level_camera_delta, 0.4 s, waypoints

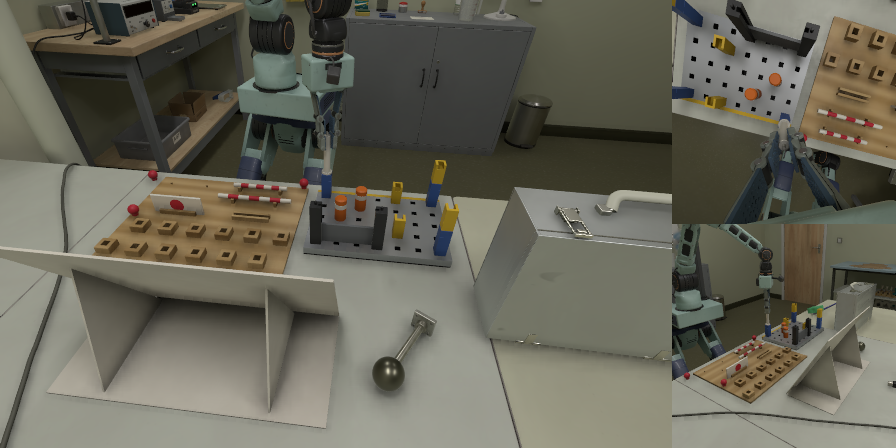R -10 354 753, 1 100 0, -91 1 -41, 14. Base. Camera 533, 2 63 78, 100 -3 0

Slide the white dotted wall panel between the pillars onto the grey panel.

R500500500500500500511 B500500500
